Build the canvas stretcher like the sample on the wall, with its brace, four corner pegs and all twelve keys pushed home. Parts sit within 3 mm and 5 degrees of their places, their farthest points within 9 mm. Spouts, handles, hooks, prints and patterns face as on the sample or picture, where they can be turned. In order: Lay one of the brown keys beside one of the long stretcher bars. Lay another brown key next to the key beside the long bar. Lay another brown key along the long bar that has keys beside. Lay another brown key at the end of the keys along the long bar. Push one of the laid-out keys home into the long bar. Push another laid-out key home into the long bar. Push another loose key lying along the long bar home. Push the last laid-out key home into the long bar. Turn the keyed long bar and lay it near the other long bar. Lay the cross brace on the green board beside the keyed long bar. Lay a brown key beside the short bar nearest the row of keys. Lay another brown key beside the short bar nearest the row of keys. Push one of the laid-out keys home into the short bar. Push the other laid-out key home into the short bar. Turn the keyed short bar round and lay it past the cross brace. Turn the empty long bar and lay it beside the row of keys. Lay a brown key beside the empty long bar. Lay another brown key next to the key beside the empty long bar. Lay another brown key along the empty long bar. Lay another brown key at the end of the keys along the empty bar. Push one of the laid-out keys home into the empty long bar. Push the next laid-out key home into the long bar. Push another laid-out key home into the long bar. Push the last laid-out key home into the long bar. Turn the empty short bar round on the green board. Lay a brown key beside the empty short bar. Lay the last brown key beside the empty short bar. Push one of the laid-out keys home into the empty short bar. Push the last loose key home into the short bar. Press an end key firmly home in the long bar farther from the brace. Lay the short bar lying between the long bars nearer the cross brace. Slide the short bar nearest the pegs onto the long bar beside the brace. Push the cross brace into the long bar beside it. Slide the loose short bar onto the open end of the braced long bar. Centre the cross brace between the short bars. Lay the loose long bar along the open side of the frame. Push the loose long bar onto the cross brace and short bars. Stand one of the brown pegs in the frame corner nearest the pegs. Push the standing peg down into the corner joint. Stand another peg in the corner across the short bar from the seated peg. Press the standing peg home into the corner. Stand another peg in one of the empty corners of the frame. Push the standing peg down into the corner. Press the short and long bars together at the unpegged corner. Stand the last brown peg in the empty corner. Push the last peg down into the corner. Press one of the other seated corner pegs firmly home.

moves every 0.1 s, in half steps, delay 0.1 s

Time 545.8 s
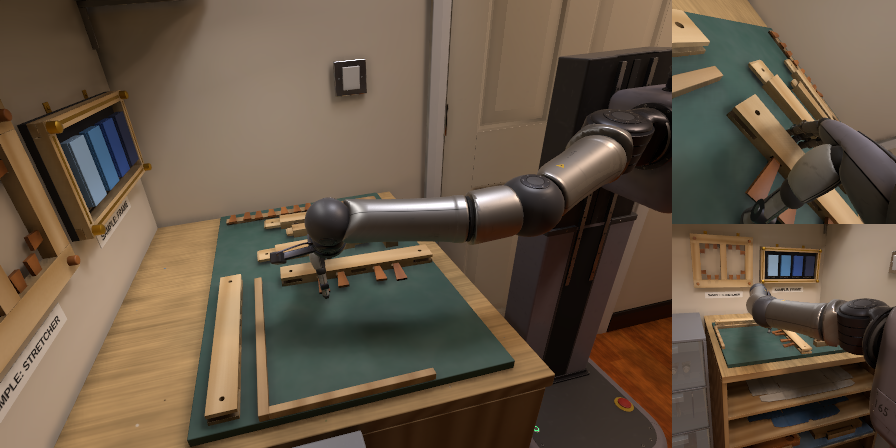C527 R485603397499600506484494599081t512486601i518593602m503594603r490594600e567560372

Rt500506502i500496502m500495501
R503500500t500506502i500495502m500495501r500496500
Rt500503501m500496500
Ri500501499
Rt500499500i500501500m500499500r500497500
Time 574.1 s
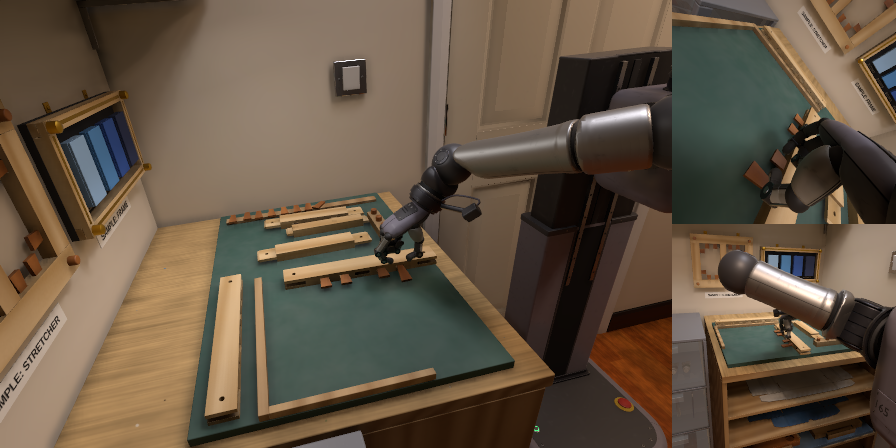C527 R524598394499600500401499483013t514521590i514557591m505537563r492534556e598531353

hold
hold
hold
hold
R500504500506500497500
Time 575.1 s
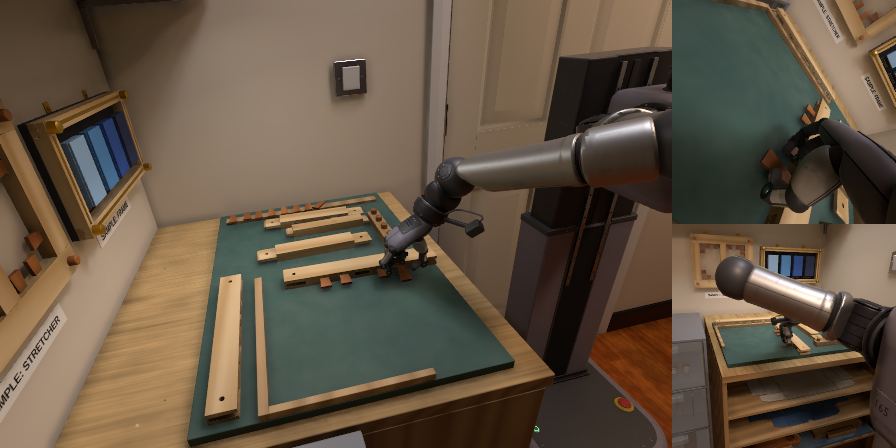C527 R525604395503600509401505484013t514521590i514557591m505537563r492534556e599534352

R503514500
R501506501501500499500
hold
Rt500504500i500496500
Rt500505500i500495500
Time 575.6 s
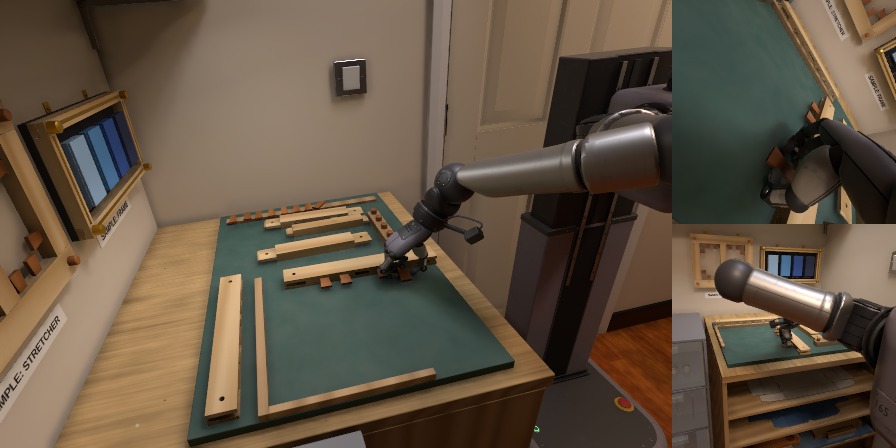C527 R525606395504599510401505484013t514521590i514557591m505537563r492534556e599535351

hold
Ri500495500
Ri500495500
Rt500497500i500499500
Rt500501499i500498499m500500498r500500498
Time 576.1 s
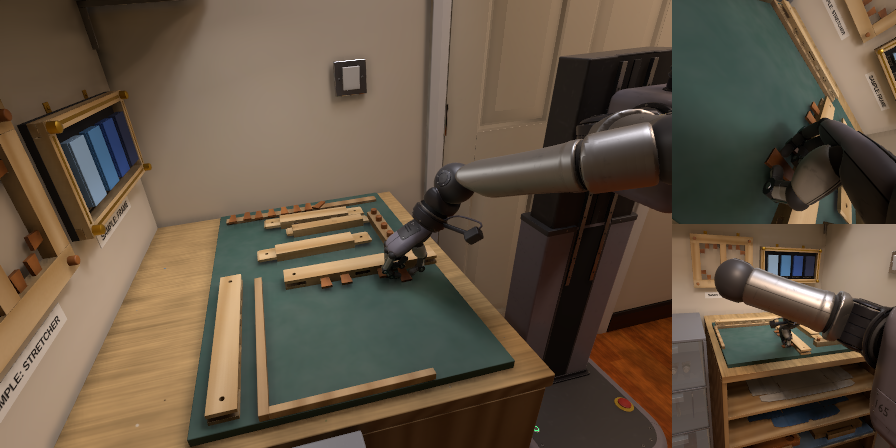C527 R525606395504599510401506484007t514525591i515551592m505537563r492534556e599535351

Ri500498498m500500497
Rt501503499i501497499r500500497
Rm500500497
Rr500500498
Rt500502499m500500498r500501498
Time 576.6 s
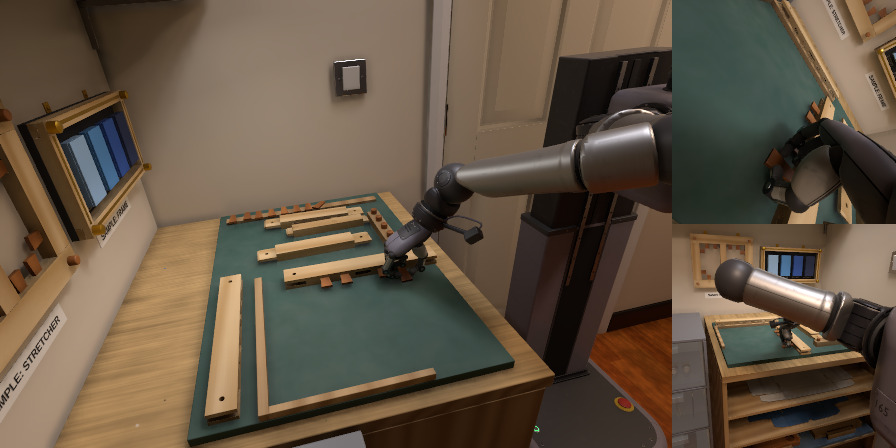C527 R525606395504599510401506484006t515525590i515551592m505537559r492534553e599535351

hold
hold
R503496500491500502500
R503494503484500503500
R503492503474500504500
R501492504471500504500
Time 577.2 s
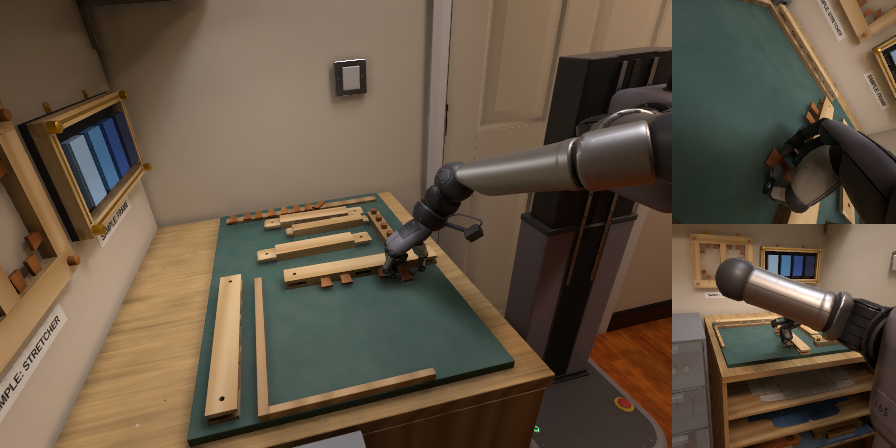C527 R525605395503600505401504484006t515525590i516551592m505537557r492535551e598534352

R501492507474500504500
R501494507483500502500
hold
hold
R501498501499500501500
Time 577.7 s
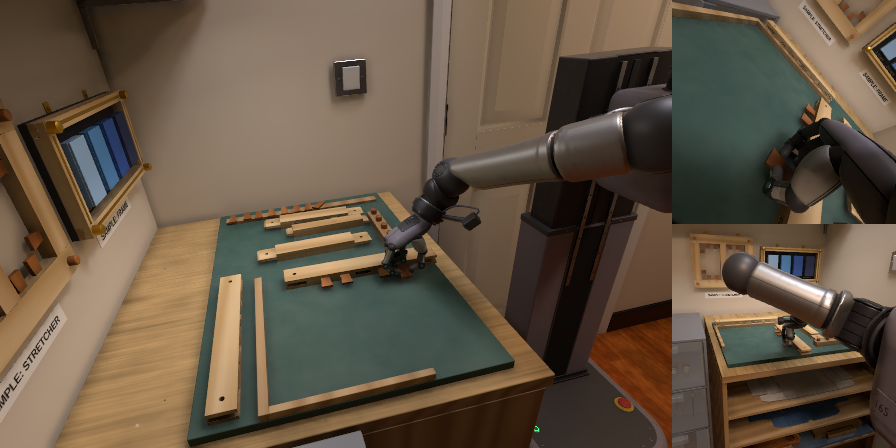C527 R525604395501600492401500484006t515525590i516551592m505537557r492535551e593532355

hold
hold
hold
R501498504
R501498507
hold
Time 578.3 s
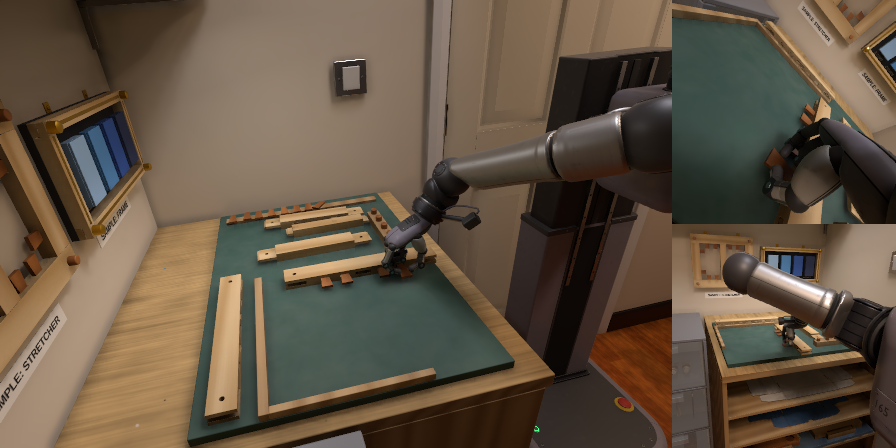C527 R525604396501600491401499484006t515525590i516551592m505537557r492535551e592532355

hold
hold
hold
Rt500501499i500499499
Rt501500500i500499500
Rt500498500i500502500
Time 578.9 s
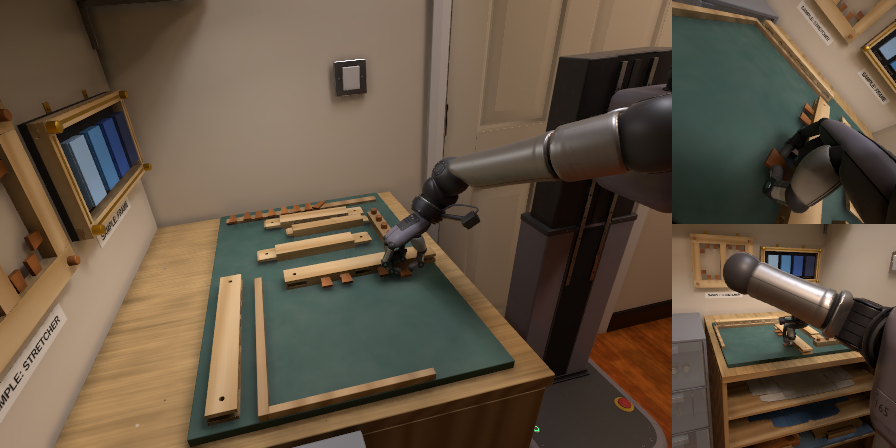C527 R525604396501600491401499484006t515525590i515551592m505537557r492535551e592532355

Rt500497500i500503500
Rt499495500i499507500m500500501
Ri499507500m500500503r500499502
Rm500500504r500499503
Rr500499504
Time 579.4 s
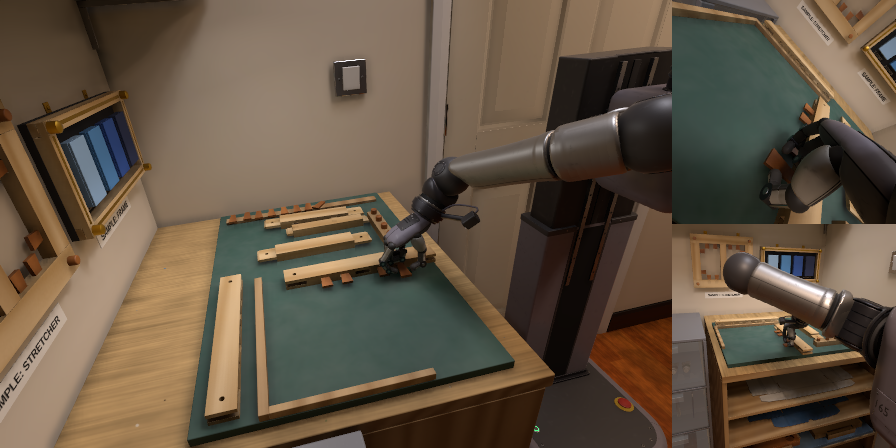C527 R525604396501600491401499484015t514520590i515559592m505536560r492534553e592532355

R501494501m500500502
R501484501
R503474500
R503466500
R501462499
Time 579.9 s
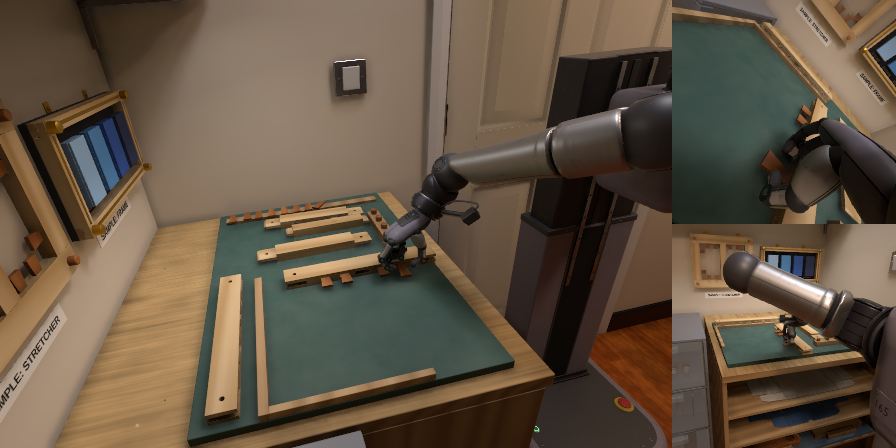C527 R525602396501600491401499484016t514520590i514559592m505536562r492533555e592531355

R501462501
R501468501
hold
hold
hold
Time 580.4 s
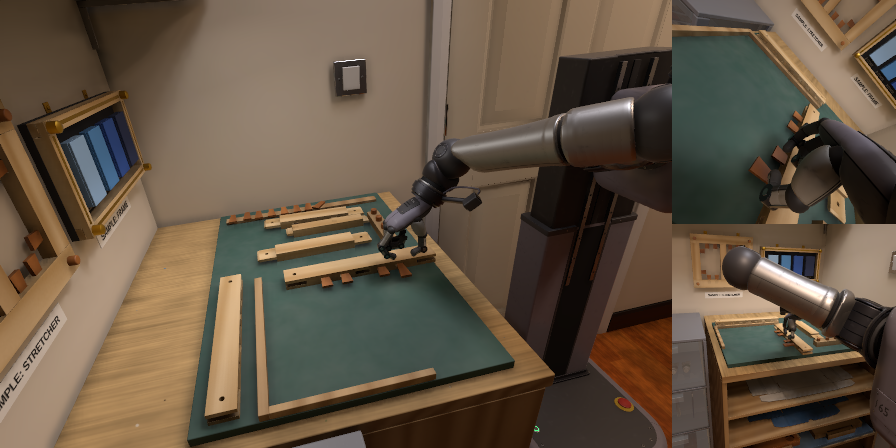C527 R525596396501600491401499484016t514520590i514559592m505536562r492533555e595529355

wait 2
Rt500496505i499506503m500501505r500500501
Rt500483511i499523506m499510521r499502513
Rt500466509i501540502m498539534r498522536
Rt499457496i504539495m498566524r497553539
Rt498466488i504526492m499563506r499574516
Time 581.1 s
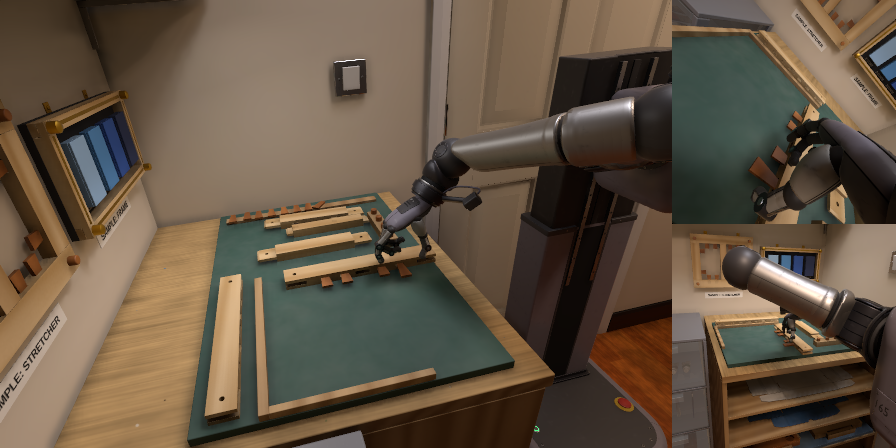C527 R525596396501600491401499484066t514495602i514591598m504558593r490542582e595529355

Ri503513494
Rm500515494
Rt500498498r500509495
R503498500500502500500t501502503i500495504m500496504r500497504
R501496501500516500500t501509508i500487510m500488509r500489509
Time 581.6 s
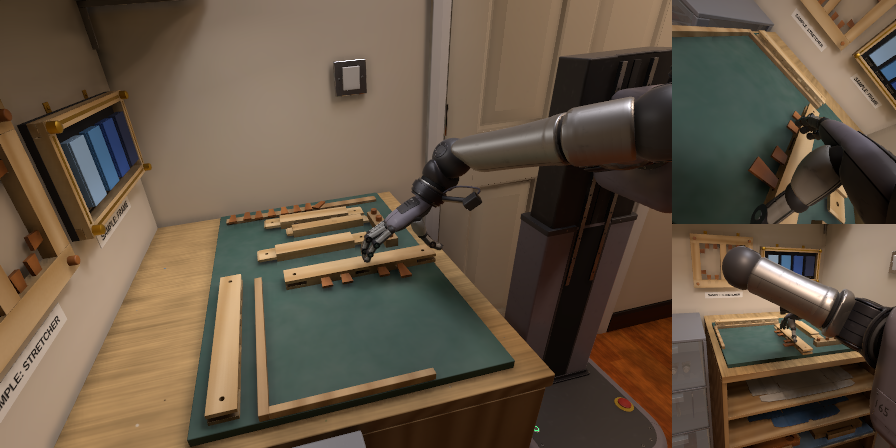C527 R525596396501600491401499484081t512469590i518609591m503610592r490609589e595529355

R501496504501534499500t500511508i500487509m500487509r500488509
R501496507504558499500t500510506i500488508m500488508r500489507
R502498509506576497500i500493504m500495503e552508477
R502496511507590499500t500504502m500496502r500496502e553510479
R502496511507594499500t500505503e546518480
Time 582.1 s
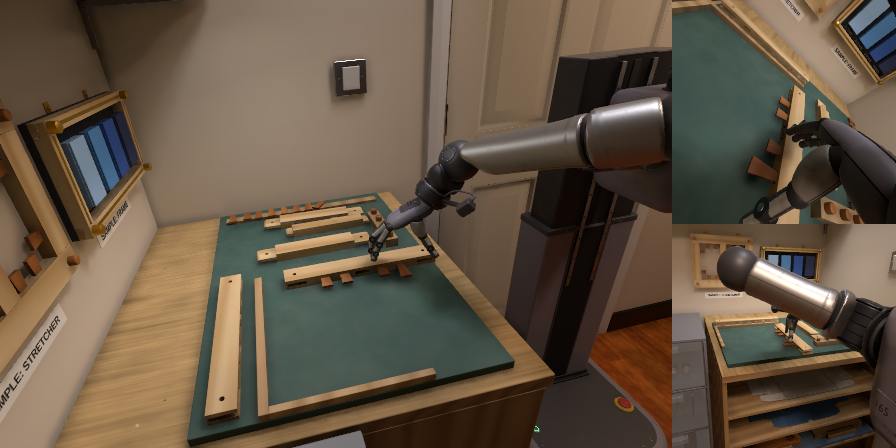C527 R525596398500600494403502523081t513482599i518593602m503595602r490595600e602529352

R499494511507596502500t500499500i500498501e534544478
R497494511507598502500t500498498i500497501m500498501e520576474
R497496511507600502500t500498499i500501500m500500501e507598475
R499496511508600500500t500502501i500500499m501500500e491604484
R502498511508598500500t500506503i500498501m500499500e476592495
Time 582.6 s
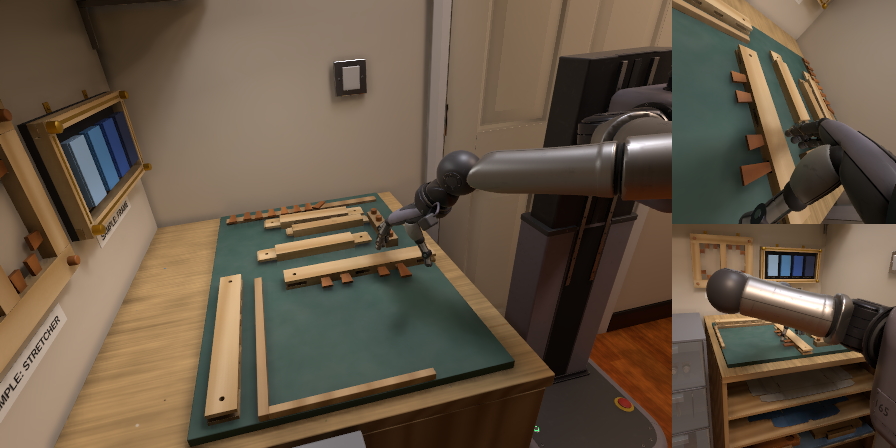C527 R524595399499600498433501574081t513482599i518592603m503593604r490594600e607539348

R502498511508590500500t500502501i500501500m500500499e462574505
R501508513506568500500t500501501m500501500
R501516513503544500500i500501499m500501500
R501516510i500501499
Ri500500499
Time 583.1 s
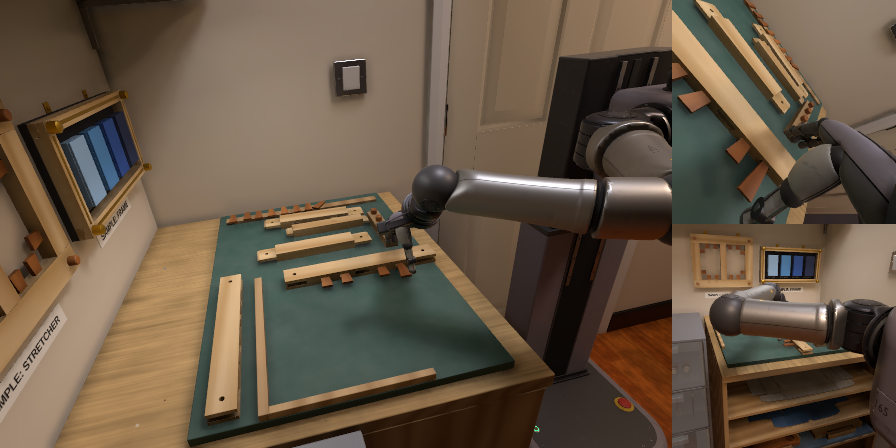C527 R524597402500600503479497598081t513485602i518593602m503594603r490594600e601554348

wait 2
R503500500
hold
R501504501
R500514503
R498522504
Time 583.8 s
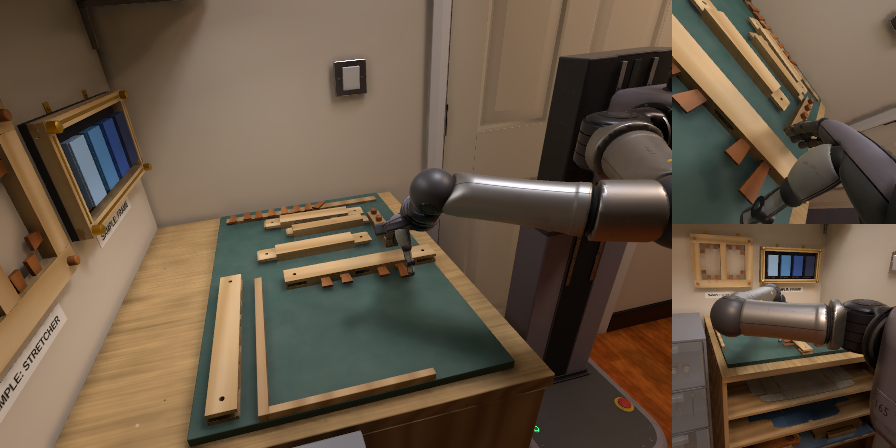C527 R524598402500600503479497598081t513486602i518593602m503594603r490594600e600554348

R500524503
R501522501t500510503i500494503m500492502r500492502
R501514501t500514503i500491504m500488502r500488502
R501508501i500491503m500489501
Rt500505500i500492501m500488500r500488501
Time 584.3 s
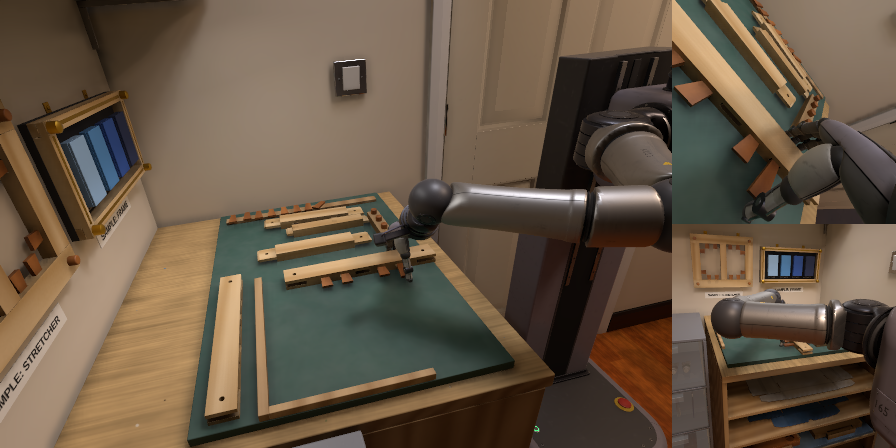C527 R524603402500600503479497598081t513493604i518588604m503587605r490587601e600555349

R501502504t500495499i500496501m500500501r500498501
R501500507t500504501i500493502m500500501r500498500
R501498510t500516502i500488501m500496500r500497500
R501498513t501531502i500479499m500487499r500497500
R499498511r500496500
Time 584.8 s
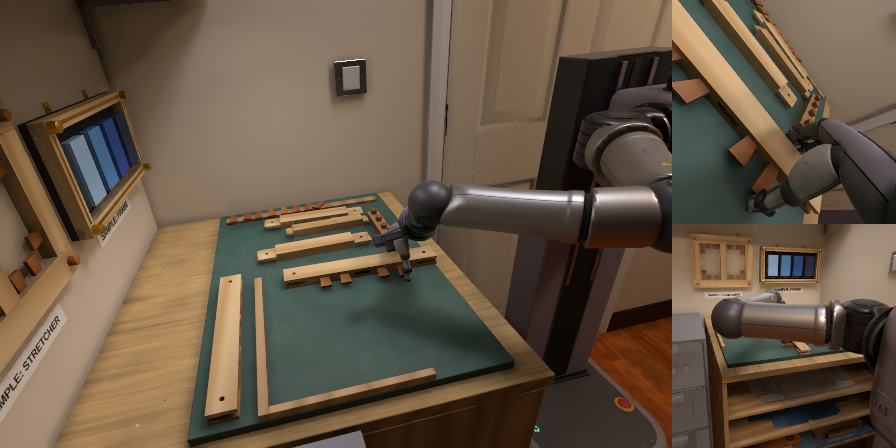C527 R524603404500600503479497598062t513502605i518575607m503578605r490578602e599555349

Rt501523499i499482498m500491499r500496500
Rt501524498m500493499r500496500
Rr500496500
hold
Rr500497500
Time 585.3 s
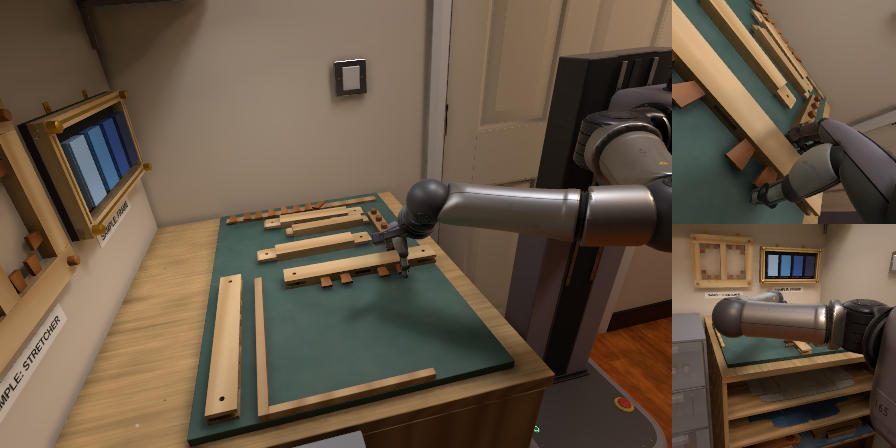C527 R524603405500600503479497598058t513503606i517573606m503574605r490574602e598555349

Rm500494500r500497500
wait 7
R503498500t500513500i500492500m500497500r500499500
R503498497t499500500i500499500m500499500r500500501
Rt500499500i500502500m500502500r500502500
R503498497t500498500i500503500m500503500r500503500
Rt500497500i500504500m500504500r500504500
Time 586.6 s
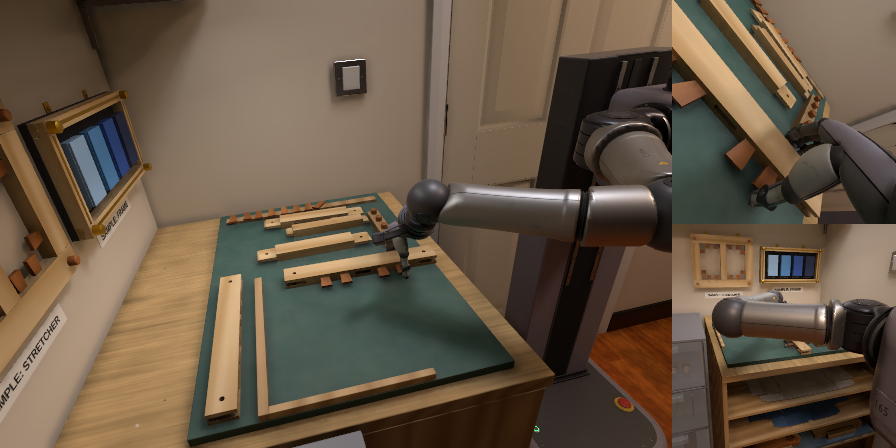C527 R524603404500600503479497598062t513500605i517575606m503575605r489575603e599555349

Rt500495499i500508500m500508500r500509500
Rt500495499m500508500
Rt500497500
Ri500501500
Ri500501500
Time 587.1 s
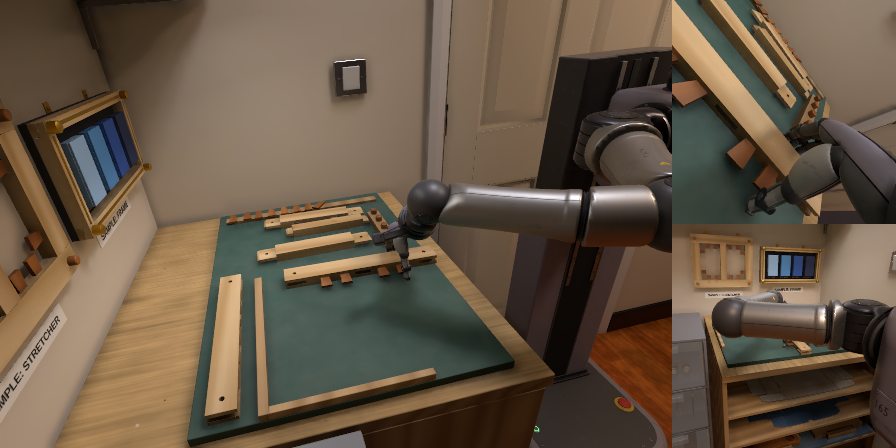C527 R524603404500600503479497598077t513495605i517584606m503584605r489584603e599555349

R501496501t500499500
R501482501
R501466501
R503458500e500492500
R503456500
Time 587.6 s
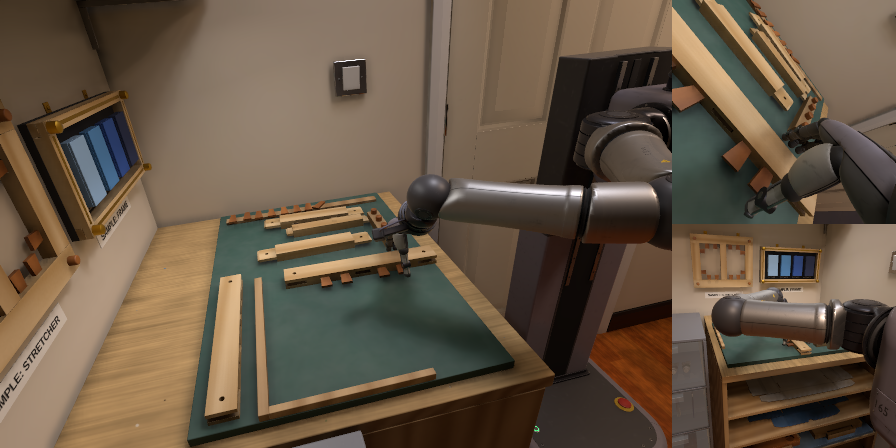C527 R524599404500600503479497598078t512494605i517585606m503585605r489584603e599554349

R503468500
hold
hold
hold
hold
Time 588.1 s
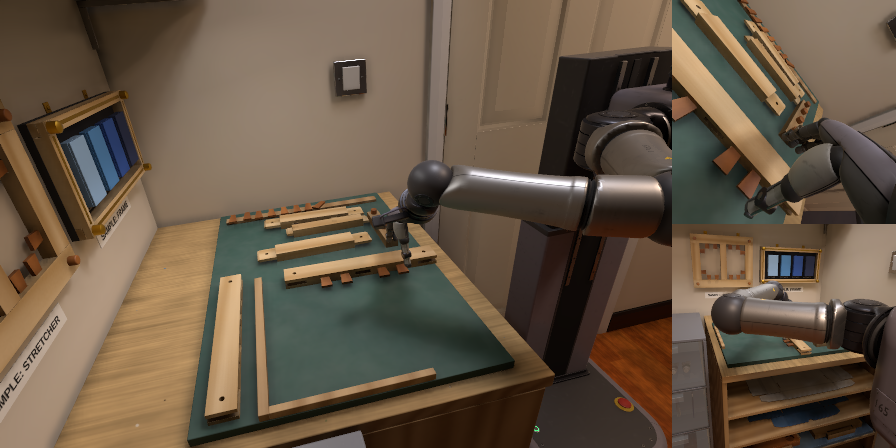C527 R524596404500600503479497598078t512494605i517585606m503585605r489584603e599553349

hold
Ri501501500r500499500
Rt500498499i501502499m501502500r500484499
Rt500497499i502503499m502503500r501461487
Rt500496499i502504499m502504500r502455466
Rm501503500r502468456
Rr502488467
hold
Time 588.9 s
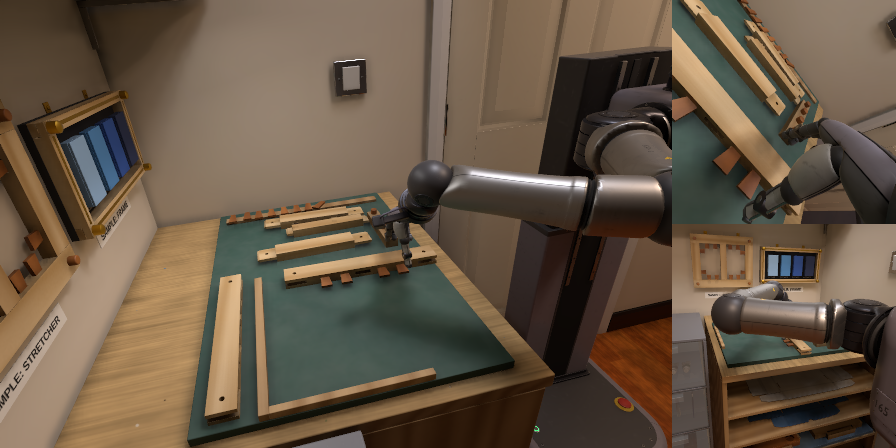C527 R524596404500600503479497598081t512490603i520588605m505589605r491534564e599553349

hold
R492490500r500500499
R479480500500502500500t500504501i500496501m500496500
R449482500499504501500t500511501i500488501m500488500
R425488500497504500500t500512501i500487501
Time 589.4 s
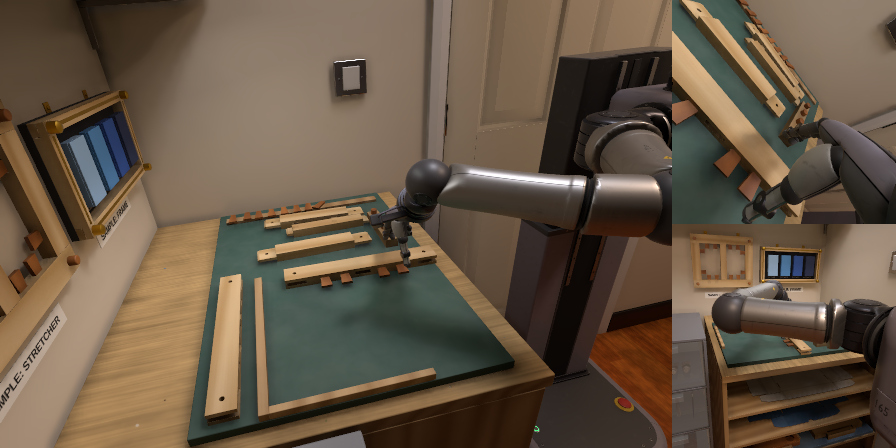C527 R522594404500600503480497598081t512492604i520586605m505587605r492534556e596552350

R412496501496504501500t500513500i500489500m500488500
R415502501496504501500t500504501i500501500m500499500
R439512501t501513500i500495500m500493499r500500498
R463518501497502500500t500502500i500501500m500499500r499500500
R483516499t500512499i500494500m500494500r500500499
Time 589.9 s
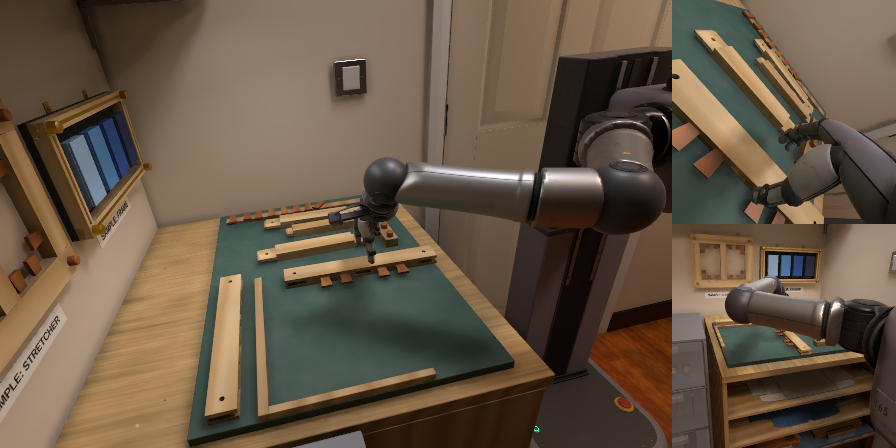C527 R506595404500600501483499598052t513509605i520574606m505573605r492534555e583552357

Rt500497499i500499499m500499500r500500501
Rt500506499i500497499m500495499r500501500
Rt500494500i500501500m501501500r500500501
hold
hold
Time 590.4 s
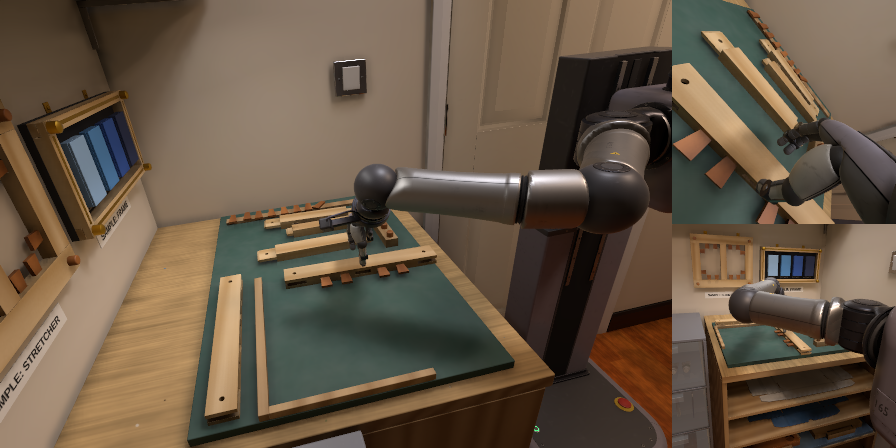C527 R505596404500600500483500599048t513511604i520572605m505570605r492534555e582552357

Rt500498500m500501500
R503500500i500499500
R503512500
R503526500
R503534500
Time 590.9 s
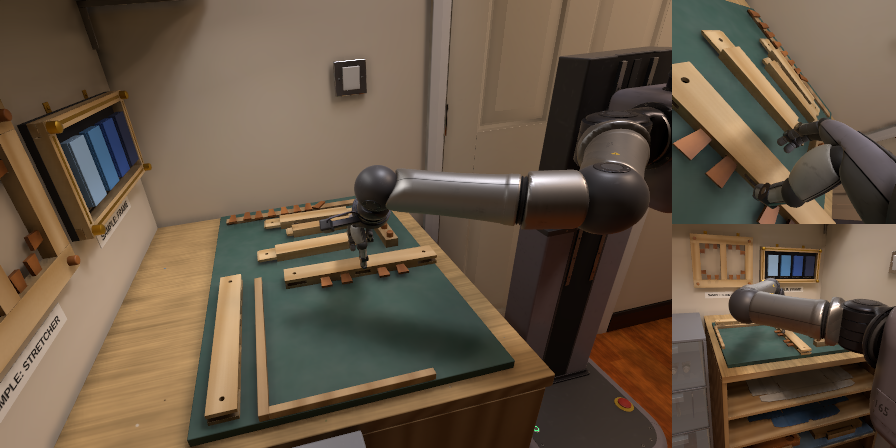C527 R505598404500600500483500599052t513507605i520572606m506572605r492534556e582553357

R503534500e499522501
R501522501
R503512500
hold
Rt500504500i500497500m500496500
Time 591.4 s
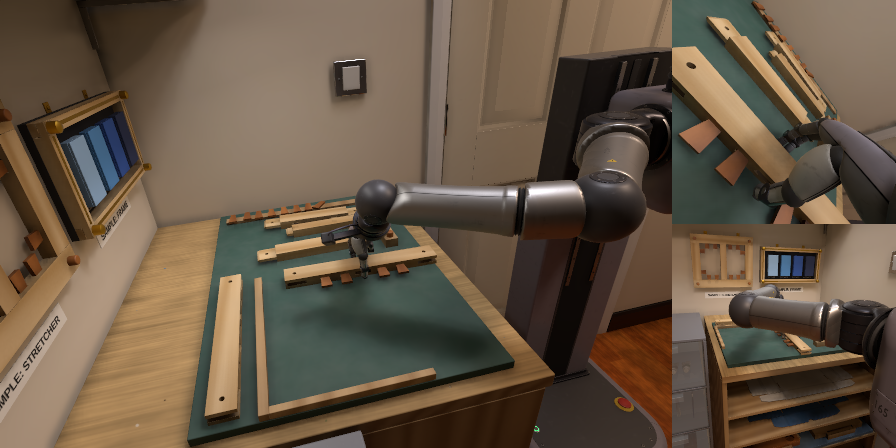C527 R505603404500600500483500599052t513507605i520572606m506572605r492534556e582555357

Rt500505500i500496500m500495500
Ri500496500m500495500
Rt500504500i500495500m500495500
R501498501t500504500i500495500m500495500
Rt500504500i500495500m500495500
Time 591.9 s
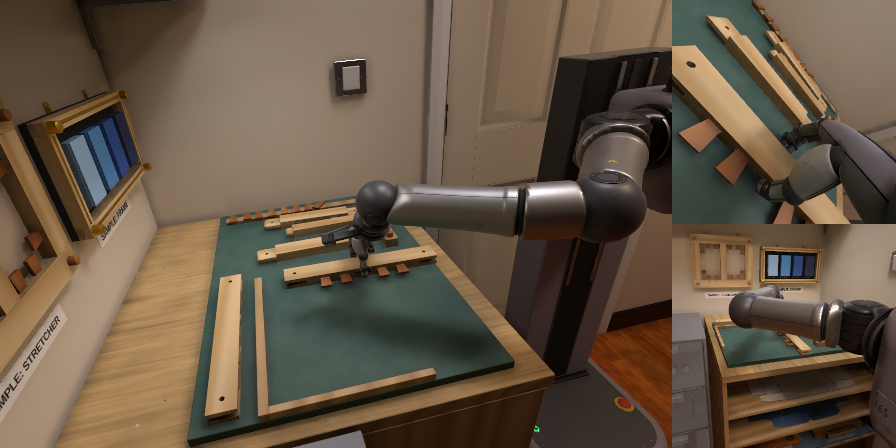C527 R505603404500600500483500599040t513513605i520566606m505565605r492534556e582555357

Rt500504500i500494500m500495500
Rt500501500i500499500m500499500
Rt500507499i500497499m500497499r500500499
Rt501514497i499494498m500494498r500500497
Rt501518496i499492498m499492497
hold
Rt501517497i499490499m500491498r500500498
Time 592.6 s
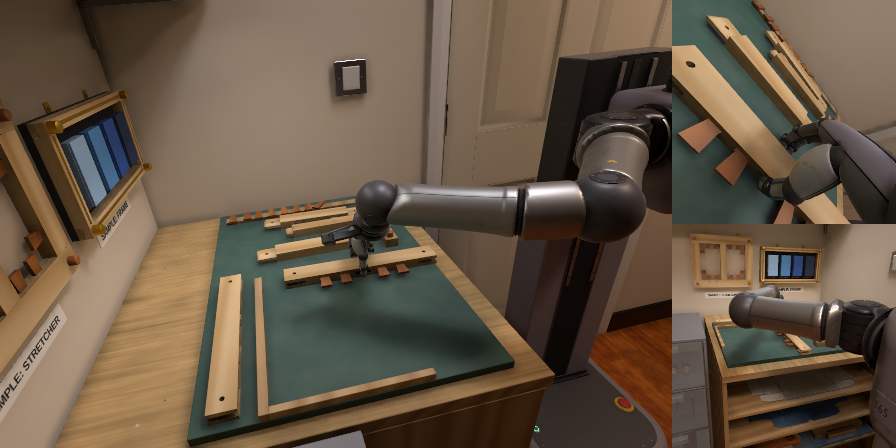C527 R505603404500600500483500599034t513515604i520562605m505562605r492534553e582555357

Rm500491498r500500498
Rr500500498
hold
Rt501518496r500500498
R503486500
R503464500
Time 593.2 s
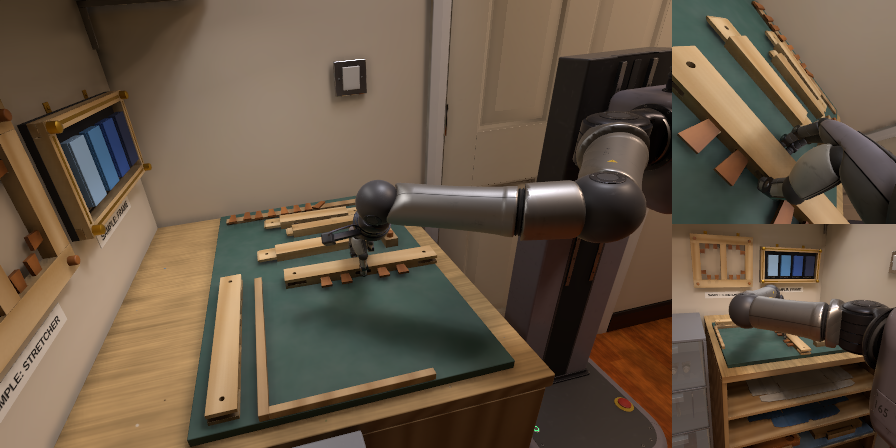C527 R505603404500600500483500599034t513515604i520562606m505562605r492534550e582555357

R497442497500494500500r500501498
R489426488500488500500
R480432478500474500500
R470454467500456500500
R462476458501442501500r500501499e509482495
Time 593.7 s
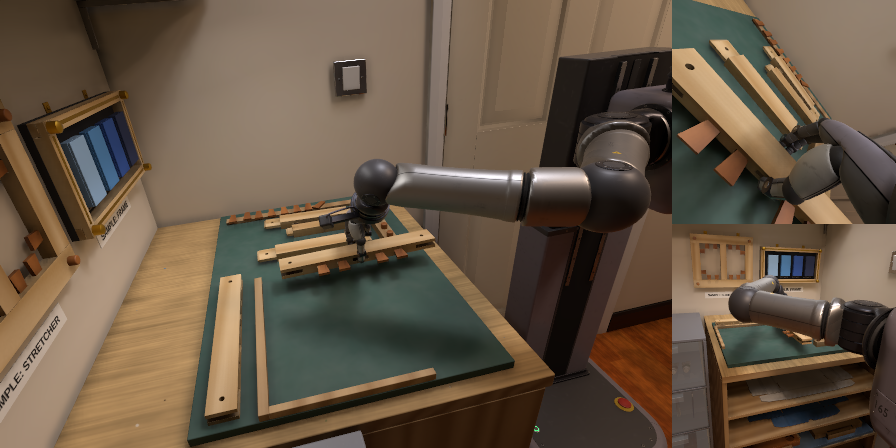C527 R503593402500600500477500597034t513515604i520562606m505562605r492535548e582551357

R456490451501434501500e507486496
R455496447501432501500
R455498447500430500500
R453496448499430501500
R453496448499432501500
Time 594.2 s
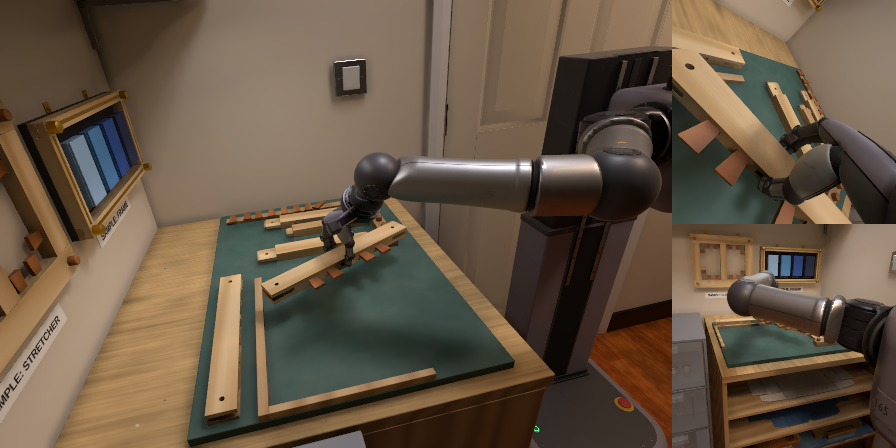C527 R494590393500600501437499578034t513515604i520562606m505562605r492536547e583547357

R453496448499432501500
R452498447500432500500
R450498448500430500500e470468532
R452498449500430500500e464472538
R453498448499430501500
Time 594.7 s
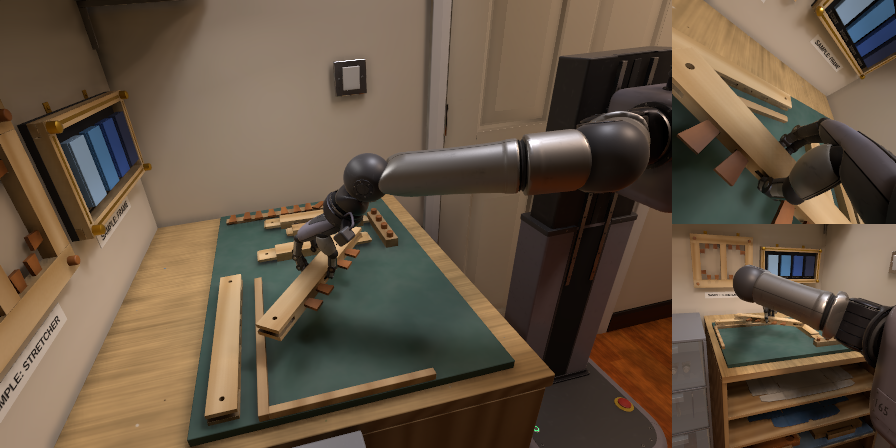C527 R483590381500600500406500535034t513515604i520562606m505562605r492536547e578538362

R453496448499430501500
R457496453499434501500
R465500461500438503500
R473508470500450503500
R481522476
